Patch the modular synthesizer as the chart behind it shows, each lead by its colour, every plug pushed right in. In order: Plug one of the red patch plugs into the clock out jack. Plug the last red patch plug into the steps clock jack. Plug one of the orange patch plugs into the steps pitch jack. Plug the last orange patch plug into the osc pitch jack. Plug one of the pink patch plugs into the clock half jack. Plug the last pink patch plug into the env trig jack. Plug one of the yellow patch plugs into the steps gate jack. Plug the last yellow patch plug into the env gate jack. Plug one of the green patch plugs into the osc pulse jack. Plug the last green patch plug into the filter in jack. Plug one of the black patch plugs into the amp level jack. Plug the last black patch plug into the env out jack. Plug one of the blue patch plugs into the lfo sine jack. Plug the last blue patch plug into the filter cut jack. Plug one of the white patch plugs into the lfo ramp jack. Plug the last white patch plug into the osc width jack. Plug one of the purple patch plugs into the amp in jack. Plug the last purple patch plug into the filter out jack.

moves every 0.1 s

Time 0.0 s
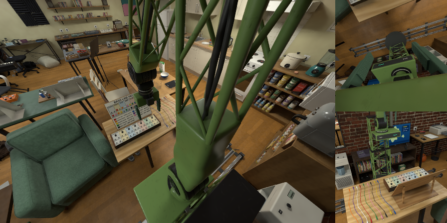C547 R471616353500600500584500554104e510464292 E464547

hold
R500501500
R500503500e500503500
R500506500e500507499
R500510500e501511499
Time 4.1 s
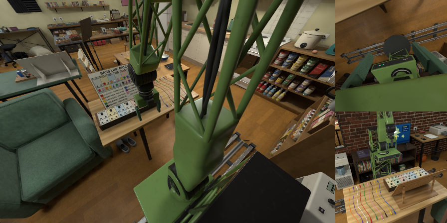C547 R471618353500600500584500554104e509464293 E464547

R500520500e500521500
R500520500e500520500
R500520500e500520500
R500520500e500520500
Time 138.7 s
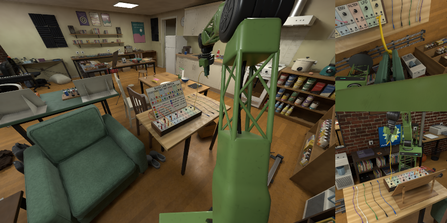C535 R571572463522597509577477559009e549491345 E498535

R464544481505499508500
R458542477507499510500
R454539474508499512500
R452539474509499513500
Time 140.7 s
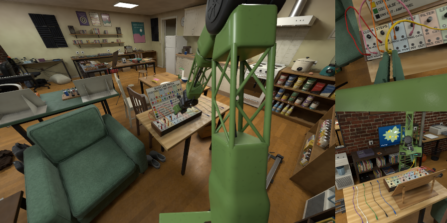C535 R510634431468583546581499558009e536486336 E498535

R496524488
R501531487501500501500
R502537488
R499537497
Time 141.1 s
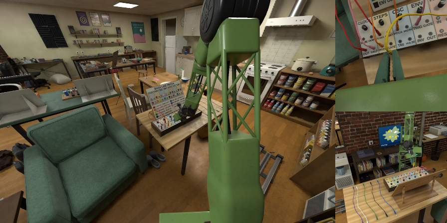C535 R510646426467582547581500558009e535491345 E498535

R493531506
R488520515
R486509519
R489503515
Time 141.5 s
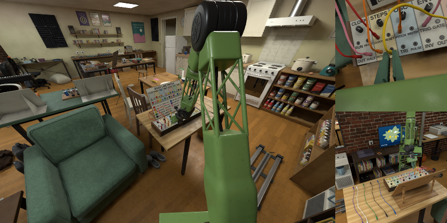C535 R505655431467582547581500558009e532497356 E498535

R493500510
R497499504
hold
hold
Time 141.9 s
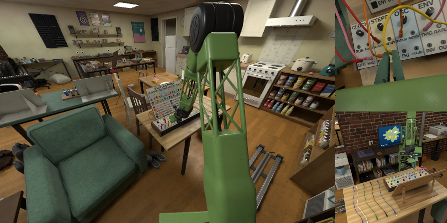C535 R504656434467582547581500558009e530498357 E498535

hold
hold
R500501500
R500503500
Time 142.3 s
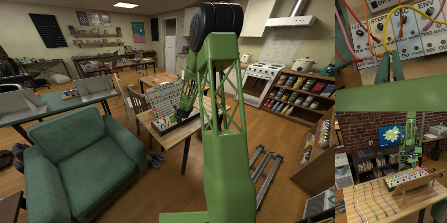C535 R504656434467582547581500558009e530498357 E498535

R500504500
R500505500
R500505500
R500506500
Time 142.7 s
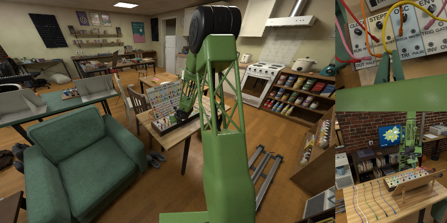C535 R504658434467582547581500558009e530500359 E498535

R500506500
R500507500
R500507500
R500508500
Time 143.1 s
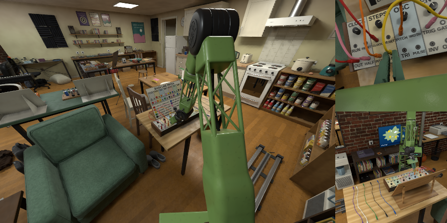C535 R504659434466581548581500558009e530501360 E498535

R500509500
hold
R500500500500500500500
hold
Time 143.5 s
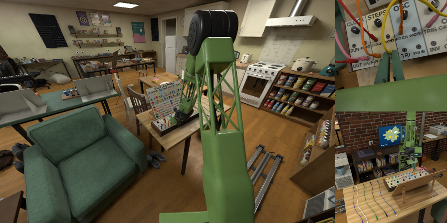C535 R504660434466581548581500558009e530501361 E498535

hold
hold
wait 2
R500500500499500500510
hold
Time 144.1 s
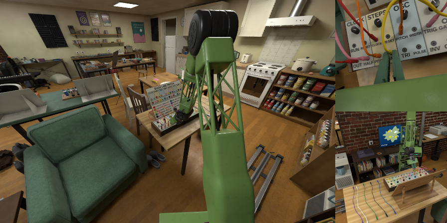C535 R504660434466581547581500558012e530501361 E498535

hold
hold
hold
R501498499
R503493496
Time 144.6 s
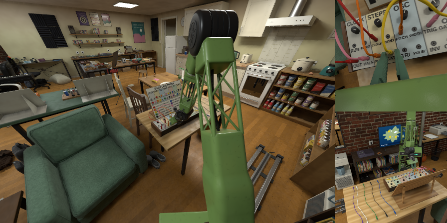C535 R504660433466582547581500558019e530501361 E498535

R507484491499499499500
R511475486499499498503
R513475487498498497500
R513481493497497495500
